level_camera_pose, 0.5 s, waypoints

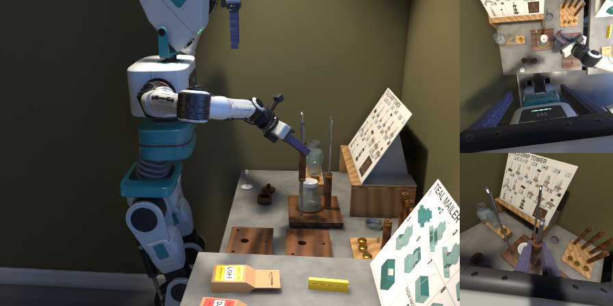R 236 550 1526, 69 65 31, 41 1 -91, 22. L 13 205 1706, 0 100 0, -5 0 -100, 128. Base. Camera 1555, -1 34 94, 100 3 0
R559638631569565531541501409022 L503551676500600500495500400128 B500500500

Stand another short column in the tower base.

R559665632569566531541500409013
